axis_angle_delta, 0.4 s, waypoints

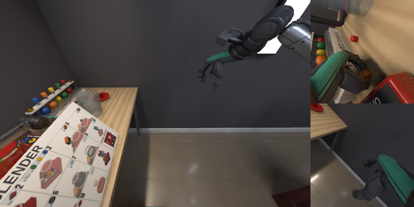R 497 -218 367, -1 1 -100, 97 26 -1, 63, tips 15 7 125, 24 85 125, 6 85 125, -10 40 66, -22 39 59. L 515 624 21, -4 47 -88, -99 12 11, 33, tips 15 -22 125, 23 -70 125, 7 -71 125, -10 -40 66, -22 -39 60. Base. Head 0 36. Camera 111 0 570, 78 0 -63, 0 -100 0

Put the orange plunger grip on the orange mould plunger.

right position: 0.0 0.0 0.0; gripper: 6.3; thumb: 0.0 0.0 0.0; index: 0.0 0.0 0.0; middle: 0.0 0.0 0.0; ring: 0.0 0.0 0.0; little: 0.0 0.0 0.0
left position: -0.1 0.0 -0.2; rotation: 0.57 0.80 -0.16 0.2; gripper: 2.3; thumb: 0.0 -0.6 0.0; index: 0.1 0.5 0.0; middle: 0.0 0.5 0.0; ring: 0.0 0.0 0.0; little: 0.0 0.0 0.1
base: 0.0 0.0 0.0
head: -0.2 -0.2
